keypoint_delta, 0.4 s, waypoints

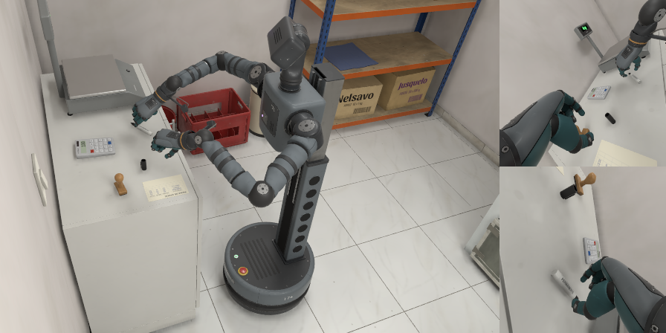R -346 1147 1521, -44 85 30, -57 0 -82, 22, tips 15 21 124, 15 73 126, 7 43 75, -10 40 66, -21 39 60. L -215 1038 1221, -37 91 17, 83 41 -39, 22, tips 15 -21 124, 15 -73 125, 7 -44 74, -10 -40 66, -21 -39 59. Camera 2011, 6 66 75, 100 -9 0

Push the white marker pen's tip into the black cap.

R501523499t500500500i499500500m500500500r500500500l500500500 L500500500496498502504502498t500500500i500500500m500500500r500500500l500500500
